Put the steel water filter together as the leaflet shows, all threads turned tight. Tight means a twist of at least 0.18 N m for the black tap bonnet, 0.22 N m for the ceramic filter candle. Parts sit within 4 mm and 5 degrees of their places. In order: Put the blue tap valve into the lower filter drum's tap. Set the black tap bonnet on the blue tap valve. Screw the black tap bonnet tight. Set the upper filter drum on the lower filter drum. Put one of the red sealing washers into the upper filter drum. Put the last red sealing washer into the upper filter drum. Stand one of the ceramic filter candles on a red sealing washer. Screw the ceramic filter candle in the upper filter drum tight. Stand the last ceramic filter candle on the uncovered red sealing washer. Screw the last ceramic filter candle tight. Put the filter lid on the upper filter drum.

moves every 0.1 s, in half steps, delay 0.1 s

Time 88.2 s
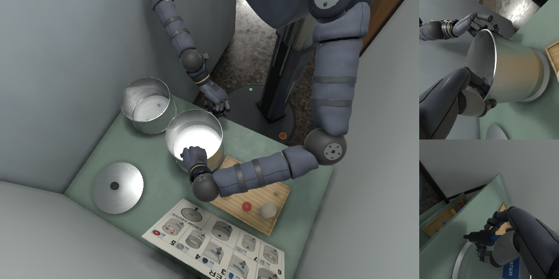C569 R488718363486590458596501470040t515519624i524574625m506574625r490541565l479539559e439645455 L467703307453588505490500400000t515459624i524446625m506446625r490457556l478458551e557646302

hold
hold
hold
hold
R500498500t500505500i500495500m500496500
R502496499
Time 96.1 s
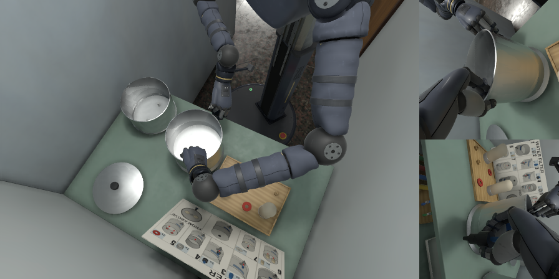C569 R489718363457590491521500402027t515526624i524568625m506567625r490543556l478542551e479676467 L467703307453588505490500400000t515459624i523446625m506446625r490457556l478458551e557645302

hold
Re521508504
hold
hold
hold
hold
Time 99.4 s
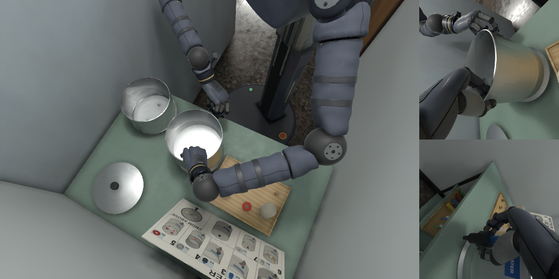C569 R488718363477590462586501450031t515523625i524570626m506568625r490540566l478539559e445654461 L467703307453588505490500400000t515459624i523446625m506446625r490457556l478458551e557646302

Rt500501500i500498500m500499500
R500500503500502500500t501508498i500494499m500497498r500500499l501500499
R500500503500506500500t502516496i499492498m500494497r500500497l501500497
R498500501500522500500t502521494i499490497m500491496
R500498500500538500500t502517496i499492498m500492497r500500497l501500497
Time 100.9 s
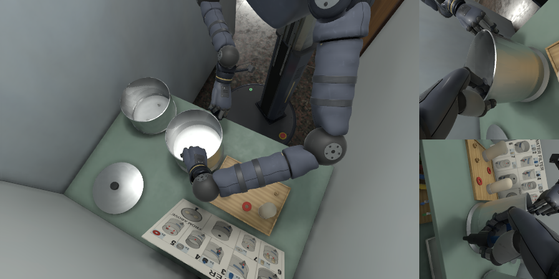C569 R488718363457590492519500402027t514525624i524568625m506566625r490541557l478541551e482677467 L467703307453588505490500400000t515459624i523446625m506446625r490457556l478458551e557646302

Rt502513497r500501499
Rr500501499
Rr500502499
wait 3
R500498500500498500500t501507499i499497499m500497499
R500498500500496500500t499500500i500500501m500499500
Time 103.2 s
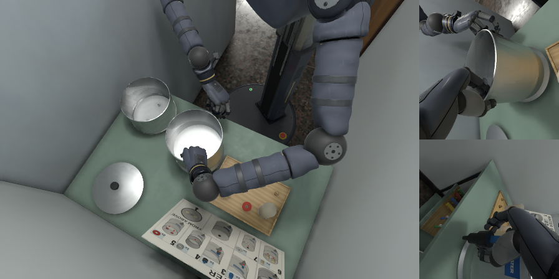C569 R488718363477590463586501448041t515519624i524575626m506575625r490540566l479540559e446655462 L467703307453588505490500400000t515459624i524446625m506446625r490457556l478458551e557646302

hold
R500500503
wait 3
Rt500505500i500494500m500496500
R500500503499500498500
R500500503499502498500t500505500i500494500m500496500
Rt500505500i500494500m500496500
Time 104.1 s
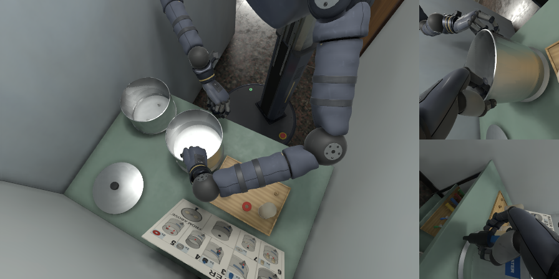C569 R488718363478590462586500448032t515523624i524570626m506571625r490540566l479539559e446655462 L467703307453588505490500400000t515459624i524446625m506446625r490457556l478458551e557646302

R500500500500504500500t500501500i500499500m500496501
Rt500499499m500496500
R500500500500504500500t500502500i499497499m500499500
R500500500500506500500t501510498i499492498m500497498r500500499l500500499
R498500501500522500500t501518496i499490498m500495498r500500497l500500497
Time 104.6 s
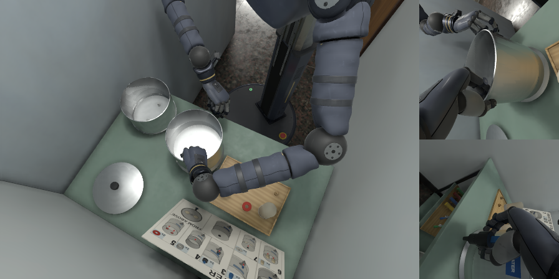C569 R488718363476590463584500445029t515523625i524568626m506568626r490540566l479539559e447656463 L467703307453588505490500400000t515459624i524446625m506446625r490457556l478458551e557646302

R498500501500540500500t502520494i499489497m500493497
R500500500500552500500t502519495r500500497l501500497
R502500499501558502500i498488497m500492497r500500497
R504498499500560503500t503520494r500500497l500500498
R505500496500560503500r500500497l500500498
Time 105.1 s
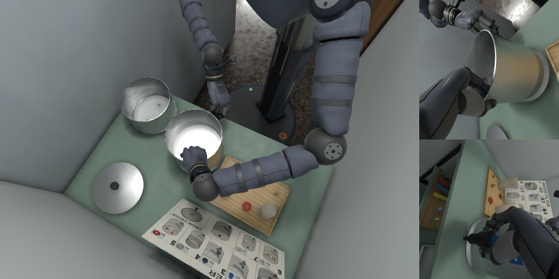C569 R488718363464590477554500416026t514526624i525567626m506567625r490540562l479540555e462668469 L467703307453588505490500400000t515459624i524446625m506446625r490457556l478458551e557646302

R506500495498560501500r500500497l500500498
R505500494500556500500l500501498e587530481
R505500496501536502500r500501498l500501498
hold
hold
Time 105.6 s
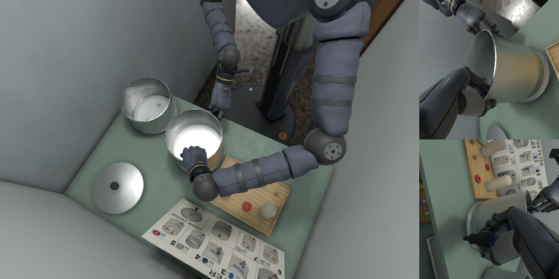C569 R488718363457590494513500401026t514525624i525567626m507567625r491541558l479541552e485678467 L467703307453588505490500401000t515459624i524446625m506446625r490457556l478458551e557646302

Rr499501499l500501499
hold
hold
R503500498t504521494r500501499
hold
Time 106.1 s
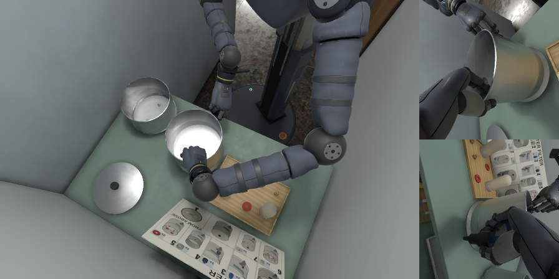C569 R488718363457590494514500401026t514526624i525567626m507567625r490542557l478542551e485678467 L467703307453588505490500401000t515459624i524446625m506446625r490457556l478458551e557646302

hold
hold
R503500500500498500500t502511498i499494499m500496499
R501500502500496500500t499500500i500499500m500499500 Lt503480491i498505498m499510495
R501500502500494500500t500499500i500501500m500501500
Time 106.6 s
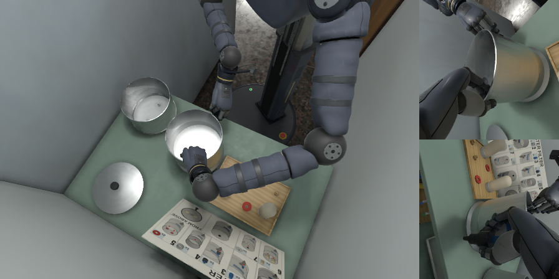C569 R489718363457590494515500401027t515525624i525568626m507567625r490542556l478542551e485678467 L467703307453588505490500400000t515459624i524446625m506446625r490457556l478458551e557646302

R500500503500490500500t500498500i500503500m500503500
R499500506500472500500t500497500i500504500m500504500
R496498508500452500500t500495500i500506500m500506500r500499502l500499501
R493498508500438500500i499504500r500497503l501497503
R492500506499432498500t501498500r500499506l500498505
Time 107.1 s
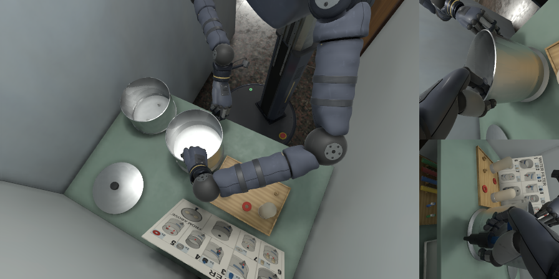C569 R489718363460590483541500409038t514520625i525573626m507573625r490541557l478541552e476675469 L467703307453588505490500400000t515459624i524446625m506446625r490457556l478458551e557646302

R497500502499434498500r500500504l500499503
R498500501500442500500r500499503l500500502
R500500500502464499500r500500502l501500502
Rr500500502
Rr500500502
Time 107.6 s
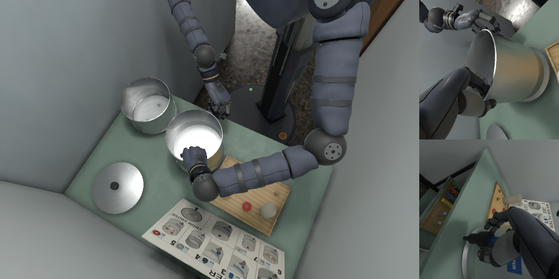C569 R489719363472590466578500437041t515518625i524574626m507574625r490540563l479539557e452661465 L467703307453588505490500401000t515459624i524446625m506446625r490457556l478458551e557646302

Rr500500502l500500502
Rr500500502
Rl500500502
R498500501
hold
R497500502
hold
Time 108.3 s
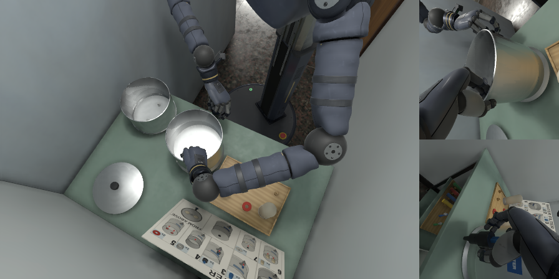C569 R488719363472590466578500437041t515518625i524574626m507574625r490540566l479539560e452661465 L467703307453588505490500401000t515459624i524446625m506446625r490457556l478458551e557646302

hold
hold
R501498502t500506500i500493500m500495500
R503496500
R503498500498502501500t500505500i500493499m500495500
R500500500t500505500i500498499m500495500
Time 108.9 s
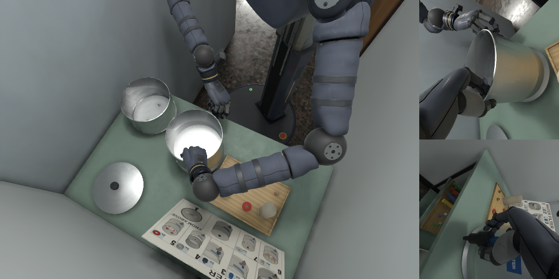C569 R488718363472590466577500437031t515523625i524569626m507570625r490540566l479539560e452661465 L467703307453588505490500401000t515459624i524446625m506446625r490457556l478458551e557646302

R498500501500502500500t500500499m500495500
R498500501500504500500m500495500
Rt500506499i499496499m500498499
R500500500500506500500t501515497i499493499m499496498r500501498l500500498
R498498501500520500500t501518497i499493499m499496498r500500497l501500497
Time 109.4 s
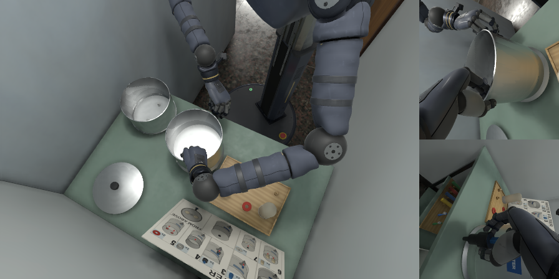C569 R488718363471590467576500435029t515523624i524568625m507567625r490540566l479539560e453662466 L467703307453588505490500401000t515459624i524446625m506446625r490457556l478458551e557646302

R500498500500536500500m500494498r500500497
R502498499500548500500t501515497i499492498r500500497l501501497
R503500498498554501500t502515496i498490497m500492497r500500497
R503500498498556501500t502517495r500500497l500500498
R503498498500556500500t502519494i498490497m499491496r500500497l500500498
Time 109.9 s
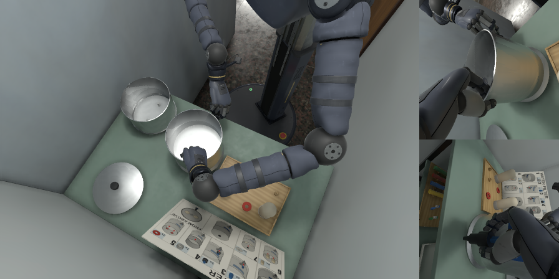C569 R488718363461590480545500411027t515525625i524568625m507567625r490540561l479540555e468672469 L467703307453588505490500401000t515459624i524446625m506446625r490457556l478458551e557646302

R504498495500556500500t503520494i499489497l500500498e583530484
R504500495498550501500r500501497l500501498
R502498496500532503500l500501498
hold
Rr499501499l500501499
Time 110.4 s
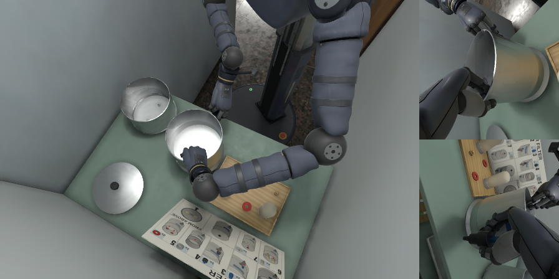C569 R488718363456590497507500400027t515525624i524568625m506567625r491541557l479541552e488679466 L467703307453588505490500401000t515459624i524446625m506446625r490457556l478458551e557646302

hold
hold
Rr500502499
hold
R500498497
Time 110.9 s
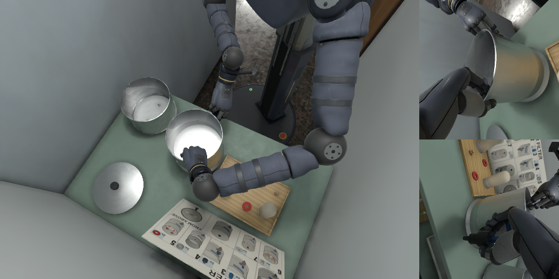C569 R488718363456590497507500400027t515525624i524568625m506567625r490543556l478542551e488679466 L467703307453588505490500401000t515459624i524446625m506446625r490457556l478458551e557646302

hold
hold
R500498500
hold
Rt501510498i499495499m500496499
R500498500499496498500t500499500i500499500m500499500
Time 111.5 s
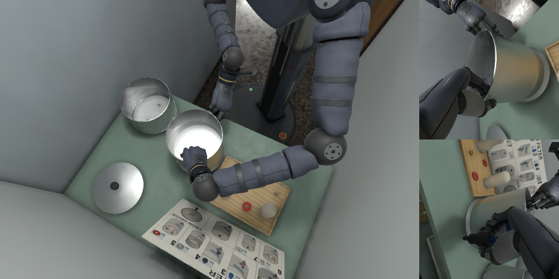C569 R489718363456590497507500400027t515525624i524568625m506566625r490543556l478542551e488679466 L467703307453588505490500401000t515459624i524446625m506446625r490457556l478458551e557646302

R500498500499494498500t500499500i500501500m500501500
R498500501500494500500t500498500i500503500m500503500
R498500504500482500500t500498500i500504500m500504500
R498498507500460500500t499496500i500505500m500506500r500499502l500499501
R497498510500442500500r500496503l500499503
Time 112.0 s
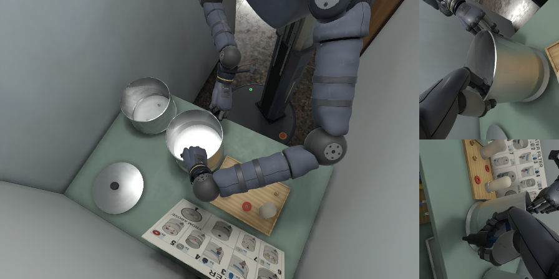C569 R488718363457590492519500402034t516521625i525571625m506570625r490543556l478542551e485678467 L467703307453588505490500401000t515459624i524446625m506446625r490457556l478458551e557646302

R495500509500432500500i499502500m500503500r500499505l500499503
R495502506500430500500r500499503l501498506
R492502503500432500500r500501505l500500503
R497502502500438497500l500500503
R501500502500444497500
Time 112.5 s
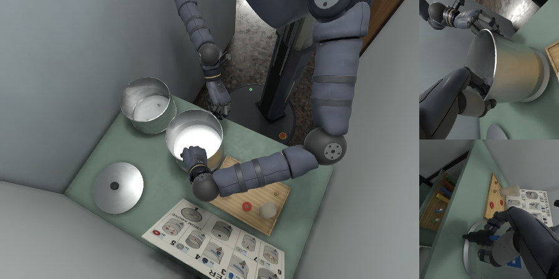C569 R488718363469589468572500430040t515519625i524574625m506574625r490541563l478540557e458666468 L467703307453588505490500401000t515459624i524446625m506446625r490457556l478458551e557646302

R501500502502458499500r500500502
R500500503502480499500t500501500l501500501
Rr500499501
Rr500499501
Rl500499501
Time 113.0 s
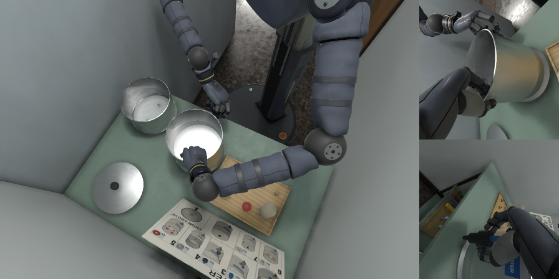C569 R488718363478590462586500449040t515519625i524574625m506574625r490541565l479540559e446655462 L467703307453588505490500401000t515459624i524446625m506446625r490457556l478458551e557646302

R500500500
Rt500505500i500496500m500497500
R502500499t500506500i500495500m500496500
R503502500i500495500m500496500
Rt500505500i500495500m500496500
R501502502500502500500t500500499i500499500m500496501 Lt503481492i499506497
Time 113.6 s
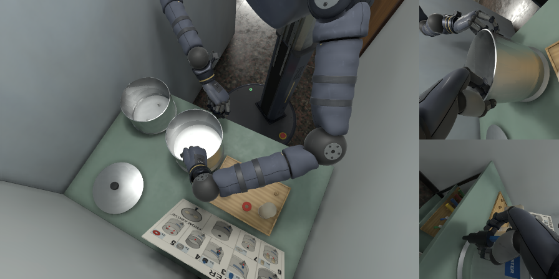C569 R488718363478590462586500449031t515524625i524570625m506570625r490540566l478539560e446655462 L467703307453588505490500401000t515459624i524446625m506446625r490457556l478458551e557646302

Rm500496501
R501500502500504500500i500501500m500495500
Rt501505500i500497500m500498499
R500500500500506500500t502513498i499493499m500496498r500500498l501501498
R500500500500520500500t502519496i499491498m500493497r500500497
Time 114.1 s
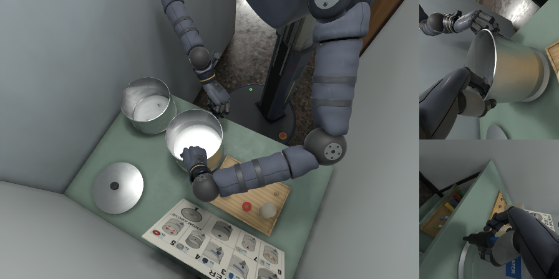C569 R489718363477590463585500448030t514523624i524569626m506566626r490540566l478539560e447656462 L467703307453588505490500401000t515459624i524446624m506446625r490457556l478458551e557646302

R500498500498534501500m500492497r500500497l501500497
R500498500498544501500t502519495i499490497m500491496r500500497l500500498
R503500500500550500500t503521494i499488497m500489496r500500497l500500498
R504500499500554500500t503519495i499490497m500491497r500500497l500500498
R505498496498554501500t503521494i498489497m499490496r500500497l501501498
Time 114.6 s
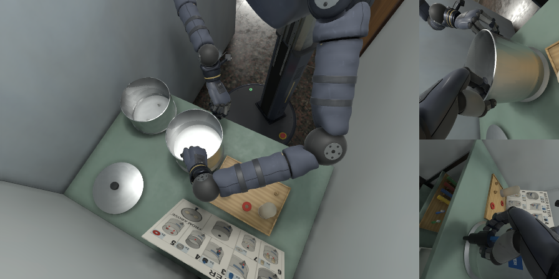C569 R488719363467590472565500424026t514525624i524568625m506566625r490540561l479540556e460667468 L467703307453588505490500401000t515459624i524446624m506446625r490457556l478458551e557646302

R503498498500554503500t504524493i498488497m499489496l501501498
R503498498501552502500t505525492m499488495r500501497l500501498
R504498495500552500500l500500498e581526483
R502500493498550501500l500501498
R502498496500532503500
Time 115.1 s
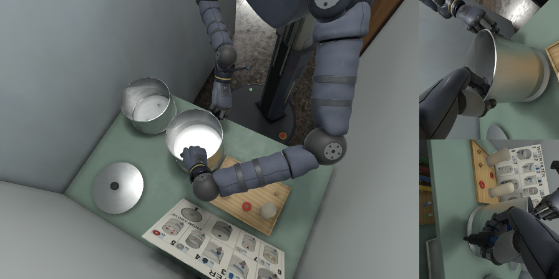C569 R489719363458590491521500402026t512525624i525566625m506566625r490541557l479541552e483678468 L467703307453588505490500401000t515459624i524446624m506446625r490457556l478458551e557646302

R502498499t508525492i497488496m500490496r499501499l500501499
hold
hold
R500498500t507519495i498491498m500493498r500501500 Li498506498m499512494
R500498500500496500500t502506499i499497499m500498499
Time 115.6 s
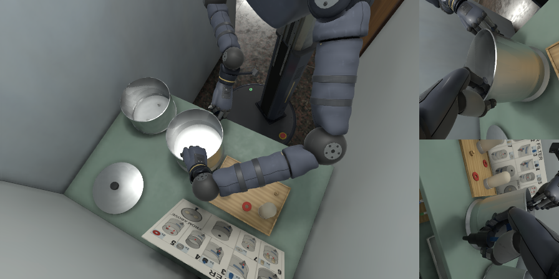C569 R489719363456590497507500400025t512526624i524567625m506564624r490542556l478542551e489679466 L467703307453588505490500401000t515458624i524446624m506445626r490457556l478458551e557646302

R500498500500494500500t499499500i500501500m500501500r500499500
R500500500500490500500t499498500i500502500m500502500r500499500
R499498506500470500500t500497500i500503500m500503500
R497498510500446500500t500497500i500504500m500504500
R495500509500430500500t502495500i500506500m500508500r500498503l500498504
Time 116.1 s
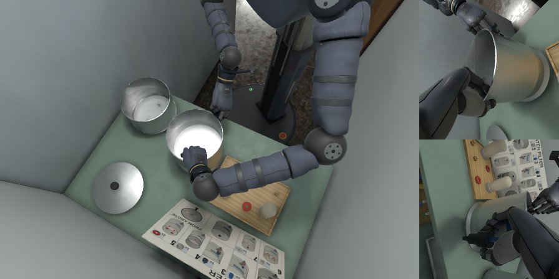C569 R489718363457590491520500402031t512523624i525570625m506567625r490541556l478542551e484678468 L467704307453588505490500401000t515458624i523446625m505445626r490457556l478458551e557646302

R495502506500424500500t502497500i499504500m500507500r500499506l500499503
R497500502502426499500t502498500i499501500m500504500l501498506
R500502500502434499500t502500500r500500503
R500502500500460497500r500500502l500500503e432448474
Rr500500502l500500502
